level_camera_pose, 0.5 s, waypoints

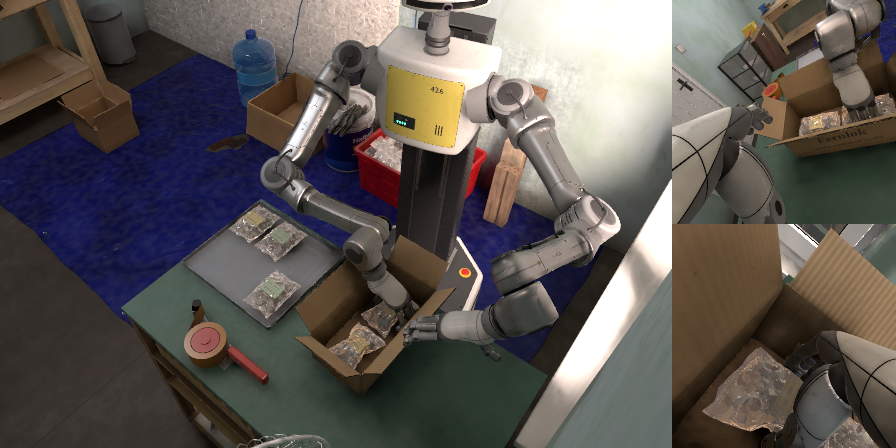R 118 1212 796, -5 100 4, 75 7 -66, 70, tips 12 7 134, 25 94 135, 7 94 135, -12 95 132. L 215 993 562, 0 100 0, 97 0 -26, 104, tips 6 39 115, 25 -143 112, 6 -143 112, -12 -143 108. Base. Camera 2003, -2 73 68, 100 3 0
R529803449495600504575507434070t500500500i500500500m500500500r500500500 L554748390500600500597500474104t500500500i500500500m500500500r500500500 B500500500

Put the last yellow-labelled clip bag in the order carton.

R529796449495600504575507434075t500497499i500503500m500502500r500501500 Lt500501499
